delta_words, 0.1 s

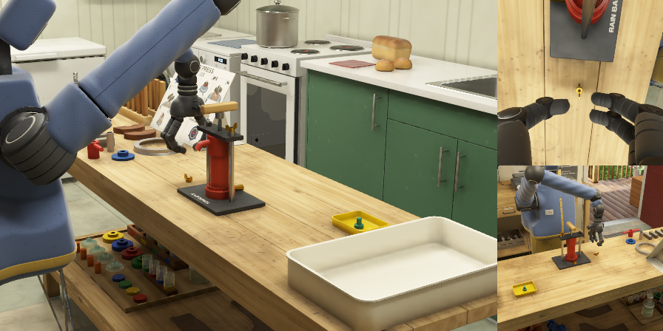R -183 641 2320, 0 100 -2, -85 -1 -53, 31, tips 0 -28 159, 15 26 160, -15 26 160. Camera 742, 0 28 96, 100 0 0

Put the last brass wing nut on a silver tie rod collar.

R left 2 down 47 away 3 tipaway 1 open 1t500499500i500501500m500501500
